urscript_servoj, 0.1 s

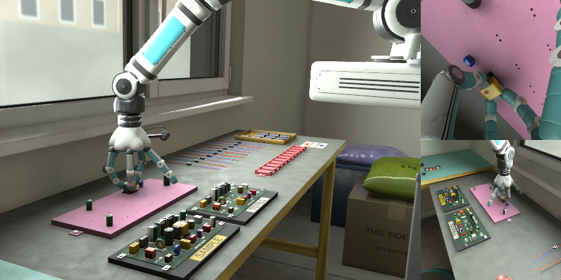R joints -32 67 72 0 41 -75, 600 335 28, 0 0 -100, -29 96 0, 32, tips 0 -24 146, 110 -36 132, 14 19 146, -14 19 147, -109 -36 132. Torso joints 762. Camera -272 999 348, 66 -73 -18, -74 -67 3
servoj([-0.5540, 1.1647, 1.2635, -0.0007, 0.7129, -1.3072])
rq_move(204)
set_thumb([0.000, -0.024, 0.146])
set_index([0.110, -0.036, 0.132])
set_middle([0.014, 0.019, 0.146])
set_ring([-0.014, 0.019, 0.147])
set_little([-0.109, -0.036, 0.132])
set_torso([0.762])

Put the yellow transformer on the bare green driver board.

servoj([-0.5538, 1.1601, 1.2668, -0.0008, 0.7135, -1.3073])
rq_move(228)
set_thumb([0.000, -0.011, 0.140])
set_index([0.104, -0.034, 0.136])
set_middle([0.007, 0.010, 0.141])
set_ring([-0.008, 0.010, 0.141])
set_little([-0.104, -0.034, 0.137])
